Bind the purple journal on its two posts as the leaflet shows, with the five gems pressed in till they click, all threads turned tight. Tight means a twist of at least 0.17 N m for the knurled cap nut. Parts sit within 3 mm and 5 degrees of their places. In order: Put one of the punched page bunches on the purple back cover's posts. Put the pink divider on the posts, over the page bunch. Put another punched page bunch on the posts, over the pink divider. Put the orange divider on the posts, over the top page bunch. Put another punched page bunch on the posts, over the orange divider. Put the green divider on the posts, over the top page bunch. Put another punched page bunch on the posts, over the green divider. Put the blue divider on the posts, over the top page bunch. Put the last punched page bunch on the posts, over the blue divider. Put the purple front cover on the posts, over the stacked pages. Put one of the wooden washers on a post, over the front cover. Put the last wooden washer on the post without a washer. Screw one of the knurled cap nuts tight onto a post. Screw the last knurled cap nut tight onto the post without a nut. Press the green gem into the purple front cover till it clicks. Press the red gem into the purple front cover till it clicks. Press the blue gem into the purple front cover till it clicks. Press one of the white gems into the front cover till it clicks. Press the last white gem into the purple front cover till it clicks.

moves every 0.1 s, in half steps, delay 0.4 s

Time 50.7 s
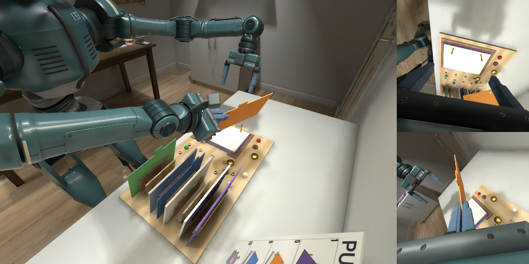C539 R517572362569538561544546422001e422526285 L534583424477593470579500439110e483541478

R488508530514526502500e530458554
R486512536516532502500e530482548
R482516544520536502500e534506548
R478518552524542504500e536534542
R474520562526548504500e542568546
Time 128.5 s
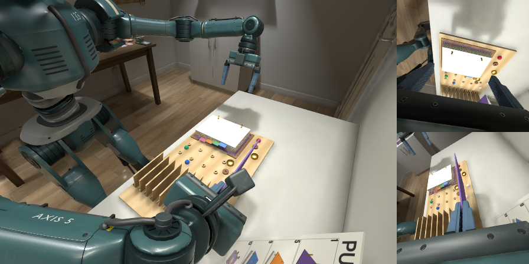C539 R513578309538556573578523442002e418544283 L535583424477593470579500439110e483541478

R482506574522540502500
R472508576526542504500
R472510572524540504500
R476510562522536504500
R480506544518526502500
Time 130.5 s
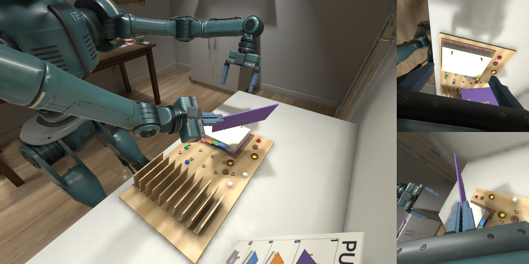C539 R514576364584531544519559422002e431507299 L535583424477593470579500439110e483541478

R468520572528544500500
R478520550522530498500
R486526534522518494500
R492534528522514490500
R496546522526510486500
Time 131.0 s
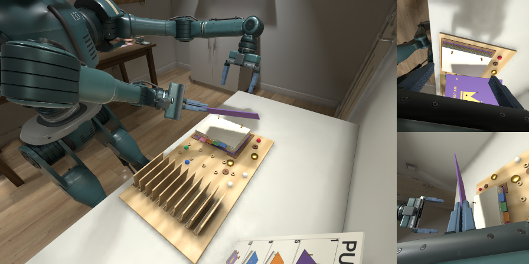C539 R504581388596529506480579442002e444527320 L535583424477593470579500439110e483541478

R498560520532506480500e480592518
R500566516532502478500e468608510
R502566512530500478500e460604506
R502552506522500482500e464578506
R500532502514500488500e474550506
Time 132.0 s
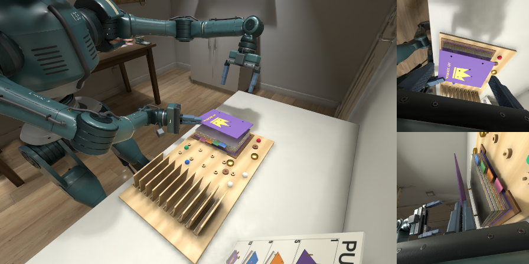C539 R501605401600507495492599490002e437568336 L535583424477593470579500439110e483541478

R500502498
R500506498500498500500
R498508498
R498508496
R500510498
R500512500
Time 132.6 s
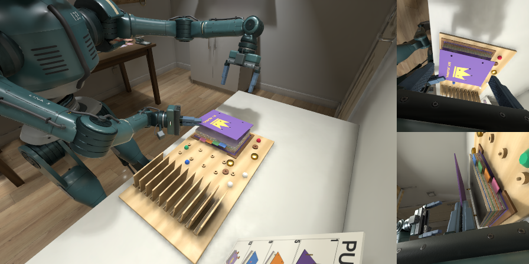C539 R501607400600507495493599490002e436569336 L535583424477593470579500439110e483541478

R500510502498500502500
R500506500496500504500
R500502500496500502500
hold
hold
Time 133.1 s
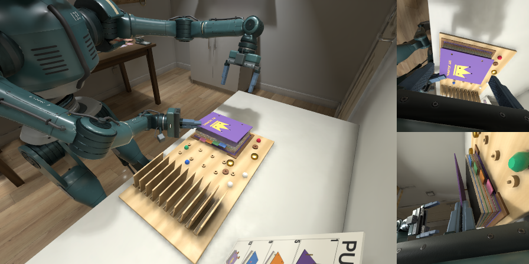C539 R500609400600507496493599490002e435570336 L535583424477593470579500439110e483541478

R500500500500500500510
hold
hold
hold
R498500500
R492500500
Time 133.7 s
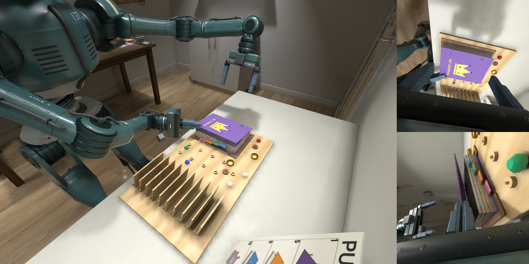C539 R500610400600509496491599488004e435570336 L535583424477593470579500439110e483541478

R482500500
R470500502
R466494502
R468482502498500502500
R482452502492500506500e516474488
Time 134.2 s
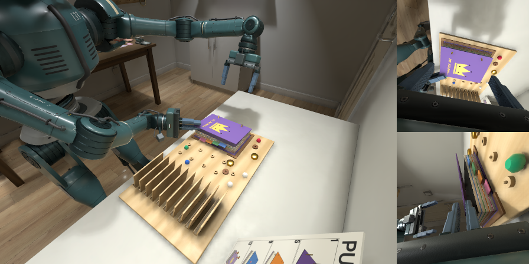C539 R499610400600509496491599488012e435570336 L535583424477593470579500439110e483541478

R502412500486500510500e530444482
R512392486480494510500e534422462
R508388462474484508500
R500406432470474504500
R490426406466464498500
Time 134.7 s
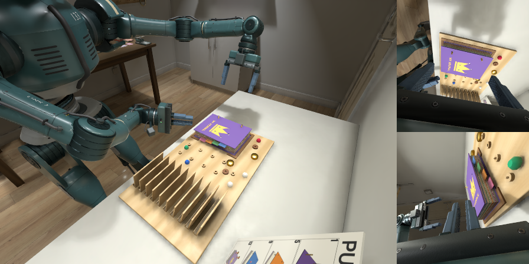C539 R492602401599512496488598484012e436569334 L534583424477593470579500439110e483541478

R482444392464456496500e448376352
R476454386466454496500e416374352 Le500500500
R472462392468456496500e382406360
R466474402468456496500e354452372
R462484410470458496500e346478396
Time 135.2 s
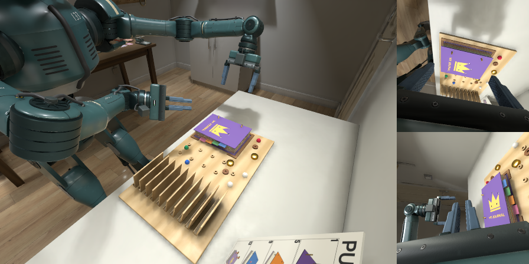C539 R492576384598516515492589455012e439543310 L535583424477593470579500439110e483541478

R460490418472460496500
R458496426472462496500
R458502434474464496500
R460506442478468496500
R466510450480474498500
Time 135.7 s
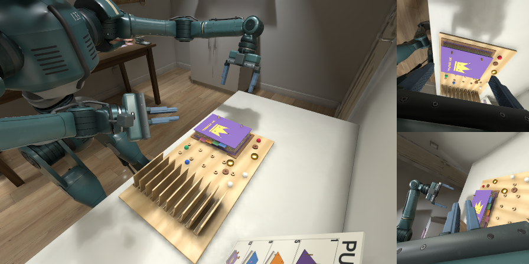C539 R483568356586522547520570431012e406522274 L535583424477593470579500439110e483541478

R466512448480474500500
R458510438476468498500
R456506438478468496500
R466502456484476496500
R482502476490486498500
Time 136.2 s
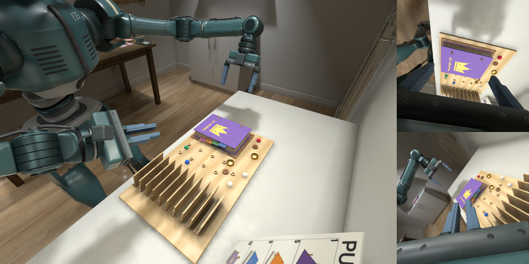C539 R472569339570533564543552426012e374531265 L534583424477593470579500439110e483541478

R494500492
R500498498500498500500
hold
hold
B500501496
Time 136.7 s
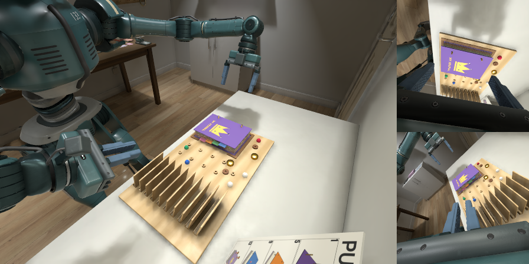C539 R463571326556542571559539430012e361535266 L535583424477593470579500439110e483541478

B500504486
B500507471
B501511456
B501514445
B502516437
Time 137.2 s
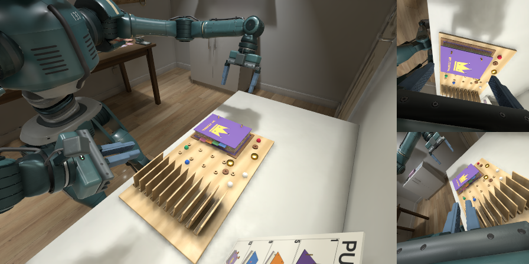C539 R463571326557542571559540429012e361535266 L535583423477593470579500438110e483541478

B502517431
B502518430
B502517433
B502515440
B501513449
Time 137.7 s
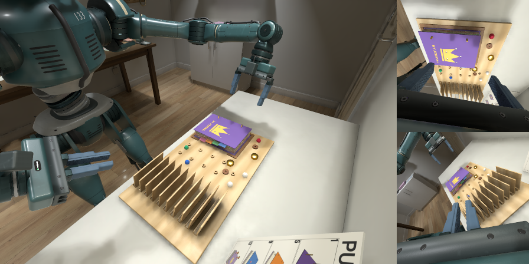C539 R450571317570542558544540419012e341535277 L540583398472593475565500424110e498541464

B501510461
B501506475
B500502490
hold
hold
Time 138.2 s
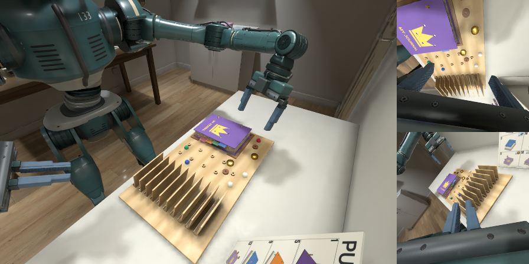C539 R433571310581542541524540411012e317535298 L539583368467593483546500411110e515541441

hold
hold
hold
L506510508502500496460
L514526518506500490460
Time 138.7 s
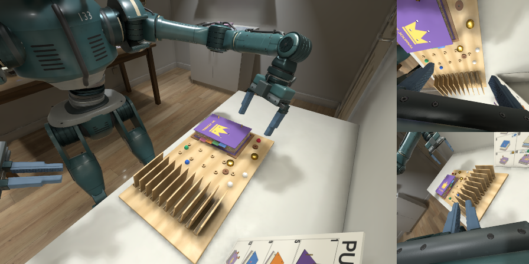C539 R431571310582542538521540411012e313535302 L538583365466593483543500410110e517541437

L524548534510500482460
L534566546512498474460
L540576556516498468460
L540578558516500468460
L534576546512500474460
L524570534508498482466
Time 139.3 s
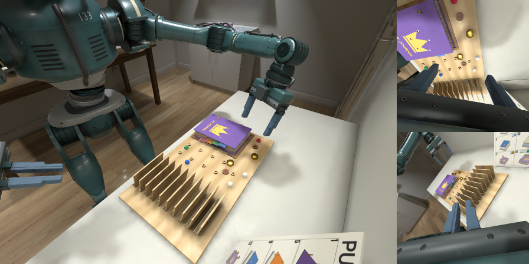C539 R431571310582542538521540411012e313535302 L541589369474596487543500410090e517542440

L512560518506500490500
L504548506
L500534500
L500520500
L500510500
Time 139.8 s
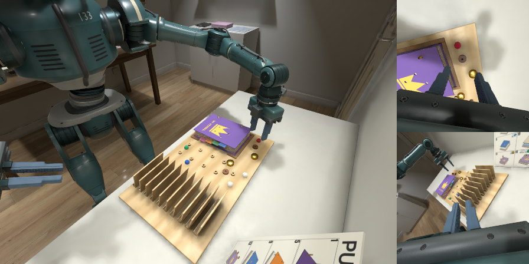C539 R431571310582542538521540411012e313535302 L551610382498600499544500410045e516547448

hold
L500500500
hold
hold
L500504500
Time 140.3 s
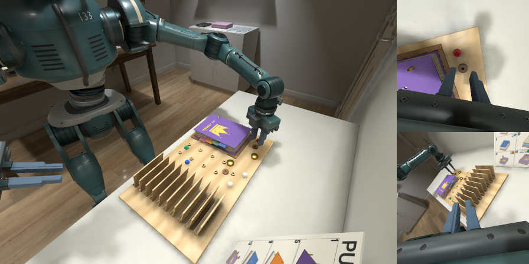C539 R431571310582542538521540411012e313535302 L551618383500600500544500410029e515550447

L502510500e502494496
L502520502e500500496
L504526502
L502526502
L500518500
L500510500
L500506500
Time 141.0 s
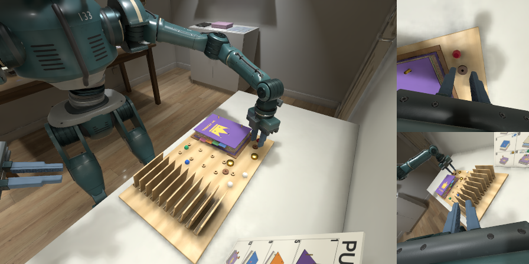C539 R431571310582542538521540411012e313535302 L552621383500600500544500410029e515550446

hold
hold
hold
L500500500500500500471
hold
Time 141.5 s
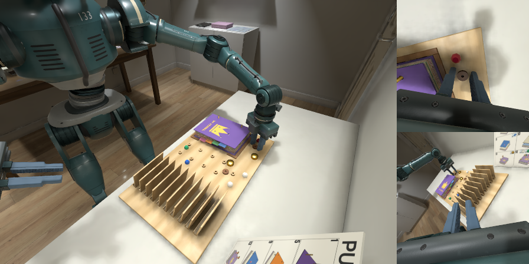C539 R431571310582542538521540411012e313535302 L552625383500600500544500410029e514552445

hold
hold
L500494500
L500482500
L500462498
L500440498
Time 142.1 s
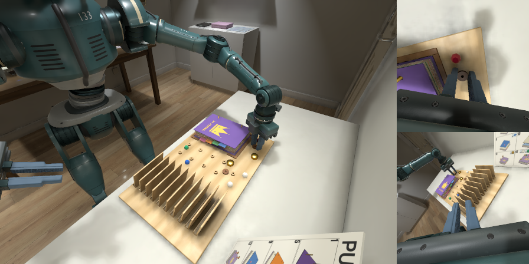C539 R431571310582542538521540411012e313535302 L552625383500600500544500410021e514552445

L494428508
L482426524500498500500
L464444544
L448472566
L436492580500498502500
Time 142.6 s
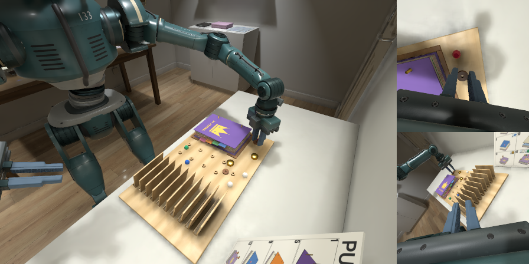C539 R431571310582542538521540411012e313535302 L552617383500600500544500410021e515549447

L432500584500496502500
L432502584
L432502584500498500500
L436504578
L446512566500498502500
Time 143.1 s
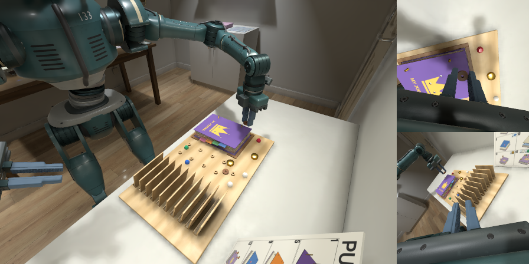C539 R431571310582542538521540411012e313535302 L541605397501600500545499411021e513543466

L462518546500498502500
L484518522
L498514506
hold
hold
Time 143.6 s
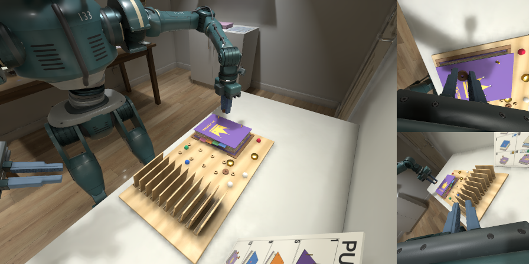C539 R431571310582542538521540411012e313535302 L523606418501600499547499412021e503532488

hold
L498502498500496500500
L496504496500488500500
L492506496500480500500
L488510496500474502500
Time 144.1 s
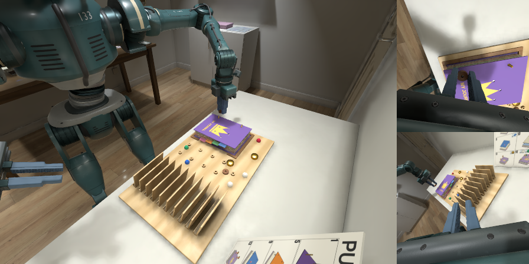C539 R431571310582542538521540411012e313535302 L522609421501600499548499412021e502531490

L490512496500478502500
L494514496498484500500
L498512498
L500512500500498500500
L500514500
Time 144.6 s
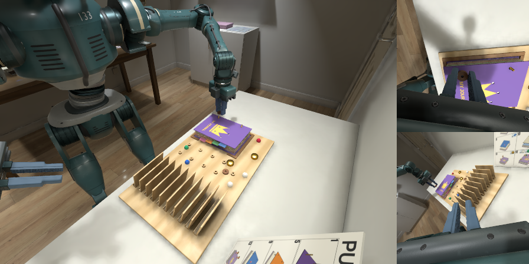C539 R431571310582542538521540411012e313535302 L520610420500600499559499420021e503532490

L500516500
L500514500
L500510500
hold
hold
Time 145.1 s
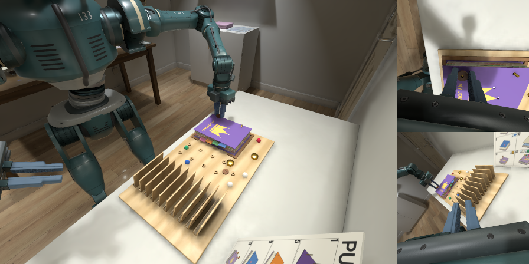C539 R431571310582542538521540411012e313535302 L519614419500600499565499424021e503533489

L500498500500538500500
L502494500500570500500
L502498500500552500500
L500506500
hold
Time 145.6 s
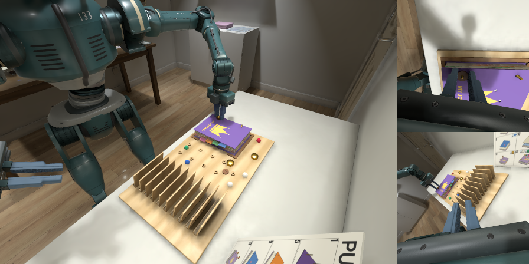C539 R431571310582542538521540411012e313535302 L519616419500600499562499422021e503533488

L500502500500500500500
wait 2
L500498498500514500500
L502494498500526500500
L502498498500518500500
L500506500500506500500
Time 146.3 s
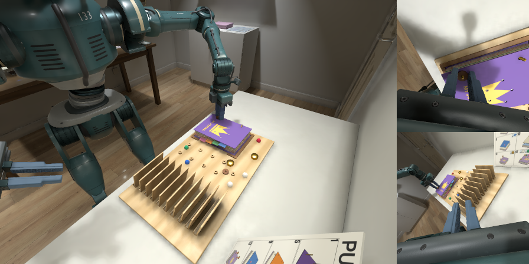C539 R431571310582542538521540411012e313535302 L519616419500600499535499406021e503534488

hold
hold
L500498502500472500500
L502494504500448500500
L502498502500462500500
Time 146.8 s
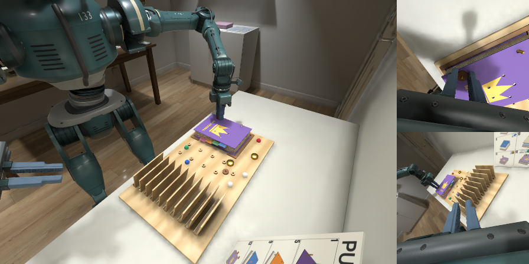C539 R431571310582542538521540411012e313535302 L519616419500600499523499403021e504534488

L500506500
hold
L500502500500500500500
hold
hold
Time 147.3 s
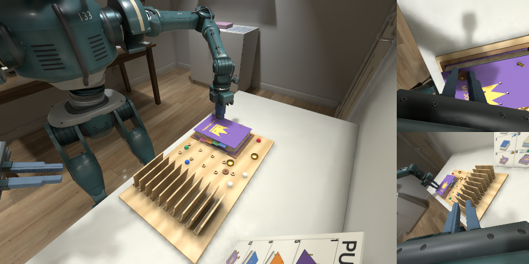C539 R431571310582542538521540411012e313535302 L519615419500600499546499411021e503533488

L500498498500536500500
L500494498500564500500
L500498498500546500500
L500506500
L500508500500502500500
hold
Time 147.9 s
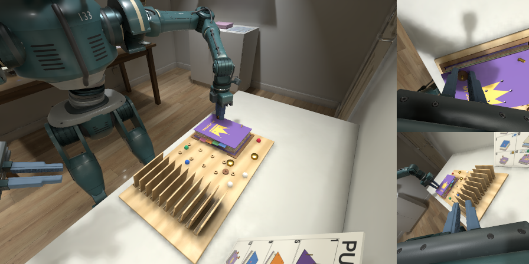C539 R431571310582542538521540411012e313535302 L519615419500600499530499405021e503534488

hold
L500502500500500500510
L500502500500500500508
hold
hold
hold
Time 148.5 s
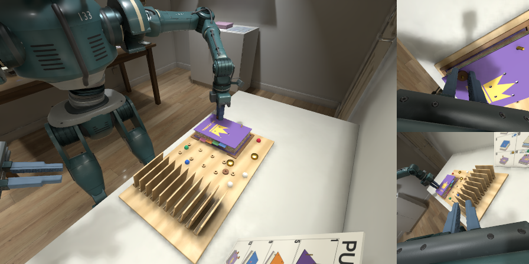C539 R431571310582542538521540411012e313535302 L519616419500600499517499401021e504534488

L500498500
hold
L500498500
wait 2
L500488500
L500474498
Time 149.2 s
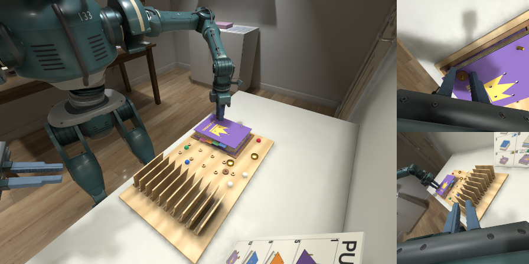C539 R431571310582542538521540411012e313535302 L519616419500600499517499401029e504534488

L500456486500504500500
L500446470500508500500
L500464438500516500500
L498488408500524502500
L500498394500528502500
L500500394500530500500
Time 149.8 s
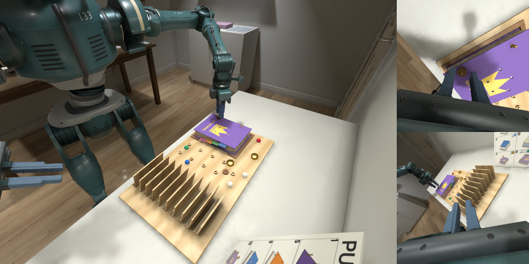C539 R431571310582542538521540411012e313535302 L519610418500600499516499401029e503533488

L498500394500530498500
L498502394500528498500
L498502396500528500500e514522396
L500500396500528500500e508512396
L500500396500528500500
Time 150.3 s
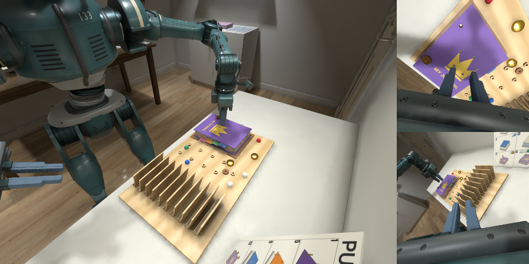C539 R431571310582542538521540411012e313535302 L519605394499600499494499400029e512545469

L498504400500528500500
L498520422500522498500
L500538450498514498500
L502548476498508500500
L502548492
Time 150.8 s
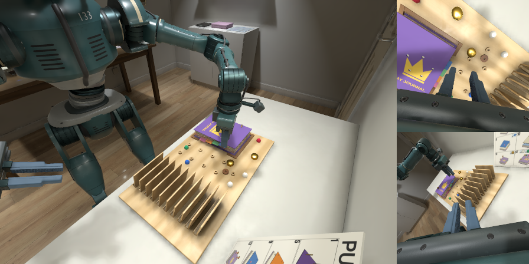C539 R431571310582542538521540411012e313534302 L519605365499600500467500406029e515551440

L500536500
L500522500
L500510500
hold
hold
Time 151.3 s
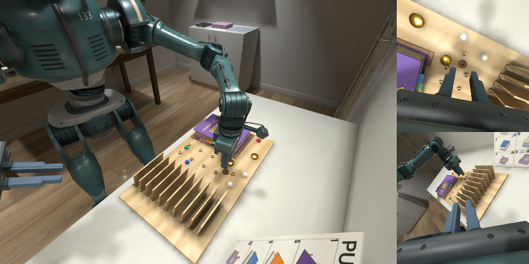C539 R431571310582542538521540411012e313534302 L519615353499600501455500411029e511556427

L500506502
L502512500
L506522500
L506528500
L504528500
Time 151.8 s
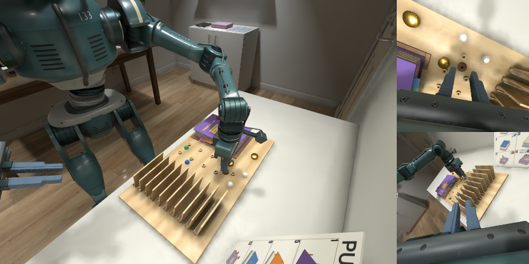C539 R431571310582542538521540411012e313535302 L519618353500600500455500411029e511557427

L502522500
L500512500
L500506500
hold
hold
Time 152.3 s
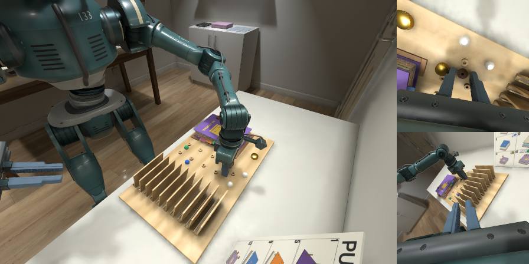C539 R431571310582542538521540411012e313535302 L520624353499600500455500411029e510559426

hold
L500500500500500500471
hold
hold
hold
L500494500
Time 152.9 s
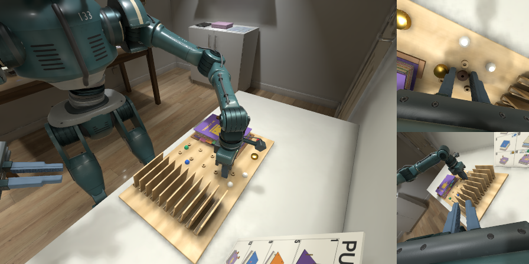C539 R431571310582542538521540411012e313535302 L520625353500600500455500411029e509560426

L500482500
L500460500
L500438500e514470506
L506426512500502500500
L516426530500508500500
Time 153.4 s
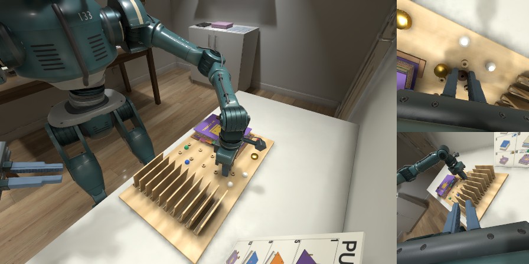C539 R431571310582542538521540411012e313535302 L520624353500600500455500411020e510560426

L528444556500514500500
L538474582500522500500
L544494596500526502500
L546500600500526502500
L546500600500526500500
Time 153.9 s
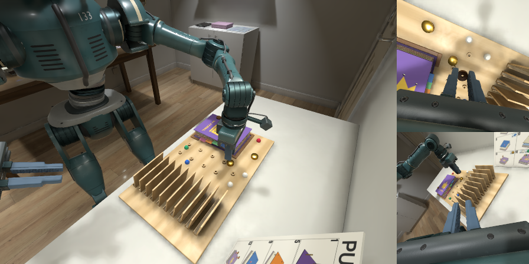C539 R431571310582542538521540411012e313535302 L522607357500600500451500413020e513553431

L546500600498526500500
L542502594498524500500e490472576
L540506586500522500500e488474564
L528512560500516500500e490484542
L512518528
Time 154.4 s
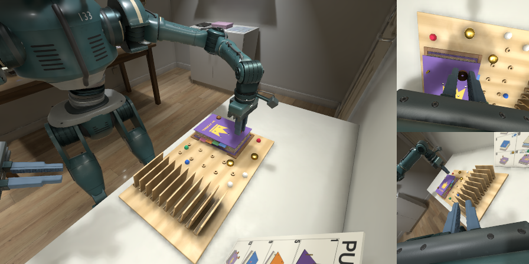C539 R431571310582542538521540411012e313535302 L535605384500600499432500427020e515548455

L504514506502502500500
hold
hold
hold
L498504500500504500500
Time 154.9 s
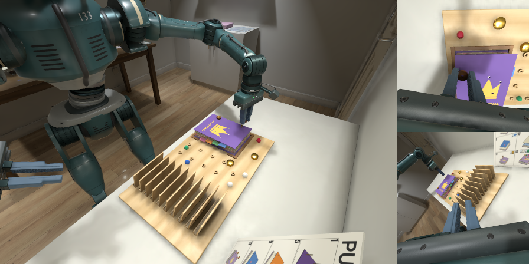C539 R431571310582542538521540411012e313535302 L542608400500600498422499438020e512543469

L496506502500508500500
L494512506500516500500
L494516510502520500500
L496516508502514500500
L498514502500506500500
L500512500
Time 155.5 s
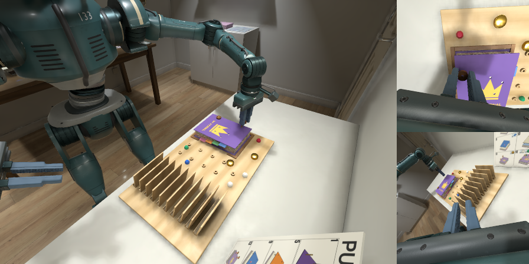C539 R431571310582542538521540411012e313535302 L542609400500600499420499440020e512543469

L500510500
L500514500
L500516500
L500512500
L500508500
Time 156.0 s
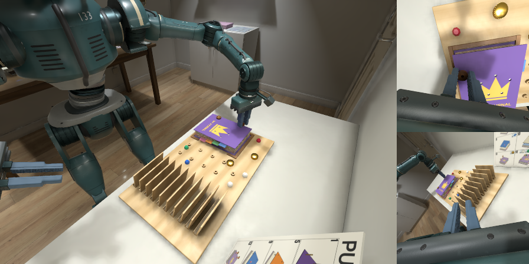C539 R431571310582542538521540411012e313535302 L541613402500600500414500449020e512544469

hold
hold
L500504500500500500510
hold
hold
